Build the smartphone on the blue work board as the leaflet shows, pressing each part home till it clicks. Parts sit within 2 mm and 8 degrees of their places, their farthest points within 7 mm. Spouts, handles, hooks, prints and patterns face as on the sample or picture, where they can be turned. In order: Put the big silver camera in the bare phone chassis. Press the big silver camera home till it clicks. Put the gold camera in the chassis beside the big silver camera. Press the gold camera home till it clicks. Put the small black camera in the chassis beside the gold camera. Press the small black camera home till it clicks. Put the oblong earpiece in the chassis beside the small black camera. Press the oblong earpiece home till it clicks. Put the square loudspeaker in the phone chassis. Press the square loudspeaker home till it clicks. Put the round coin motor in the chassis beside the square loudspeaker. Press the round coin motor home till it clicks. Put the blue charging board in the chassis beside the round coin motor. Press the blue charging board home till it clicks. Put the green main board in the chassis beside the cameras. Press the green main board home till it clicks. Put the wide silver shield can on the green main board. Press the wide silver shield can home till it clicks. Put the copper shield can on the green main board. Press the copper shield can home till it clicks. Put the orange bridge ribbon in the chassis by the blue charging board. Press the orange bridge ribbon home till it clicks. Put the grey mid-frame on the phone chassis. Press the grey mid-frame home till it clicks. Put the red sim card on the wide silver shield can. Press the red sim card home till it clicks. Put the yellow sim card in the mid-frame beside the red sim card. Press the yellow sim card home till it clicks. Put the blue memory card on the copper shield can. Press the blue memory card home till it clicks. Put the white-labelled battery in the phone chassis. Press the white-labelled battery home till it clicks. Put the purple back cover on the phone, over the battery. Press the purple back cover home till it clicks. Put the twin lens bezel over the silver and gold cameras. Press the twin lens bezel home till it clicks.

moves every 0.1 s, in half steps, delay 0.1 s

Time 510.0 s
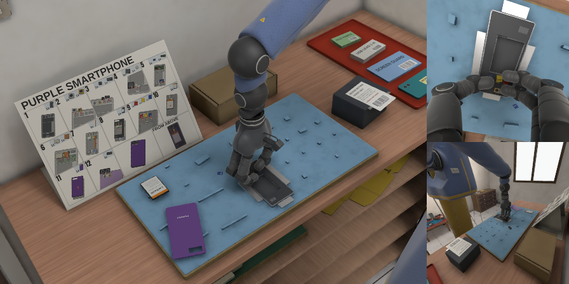C543 R511751488500600500431501428013t500481659i515517660m485516660e586613546

R500490497t500486500i500514500m500514500
R500488497t500484501i500516500m500516500
R497486494m500512500
R488484484494500506500t500494501
R478486471488500511500
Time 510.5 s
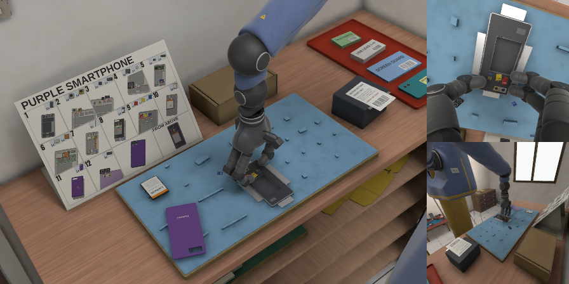C543 R510748487499600499431498428045t500465660i515533660m485533660e588613546

R477492470488500511500t500499499
R481496474490500510500t500500499
R488498484
hold
hold
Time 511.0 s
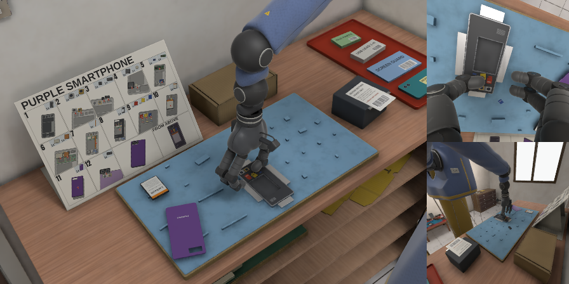C543 R506747482492599491431489428047t500464659i515534660m485534660e590616548

hold
R500506497
R500514497
R500516497e497508500
R500510497
hold
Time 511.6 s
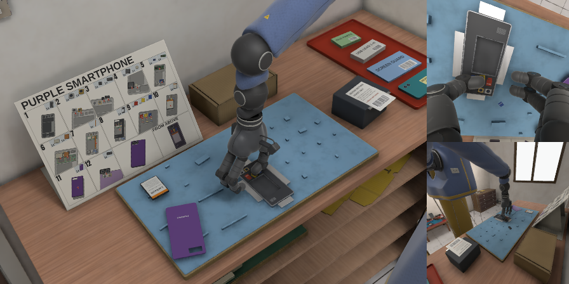C543 R506750482492599491431488429047t500464659i515534660m485534660e590617548

R500502497
hold
hold
R499500501
R497500506t500501501
